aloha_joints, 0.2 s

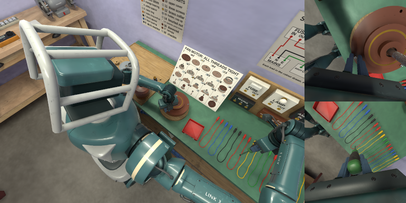R joints 118 83 -111 92 -86 97 -54, 401 -508 272, 0 0 -100, 89 -46 0, 29. L joints 55 7 -75 97 -124 102 140, 364 -43 92, 0 0 -100, 85 -52 0, 13. Torso joints 448. Base. Camera -10 -288 928, 36 37 -85, 67 -74 -3
[0.957, 0.122, -1.317, 1.693, -2.166, 1.779, 2.449, 0.12, 2.055, 1.445, -1.932, 1.606, -1.506, 1.690, -0.943, 0.26, 0.448, 0.000, 0.000, 0.000]

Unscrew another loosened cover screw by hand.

[1.026, 0.135, -1.391, 1.689, -2.094, 1.718, 1.994, 0.20, 2.056, 1.446, -1.932, 1.607, -1.506, 1.692, -0.943, 0.00, 0.448, 0.000, 0.000, 0.000]
